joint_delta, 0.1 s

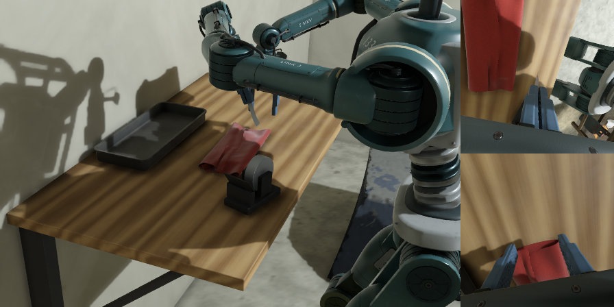R joints 103 57 -119 104 -87 71 -45, 447 -294 61, 0 0 -100, -100 1 0, 59. L joints 91 -5 -86 59 112 -105 -22, 416 -80 171, -42 1 -91, -91 -1 42, 1. Torso joints 419. Base. Camera -41 1168 683, 33 -83 -45, -92 -38 2

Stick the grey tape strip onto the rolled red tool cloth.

R500500500500500500500500 L462483484472471523469499 B500500500
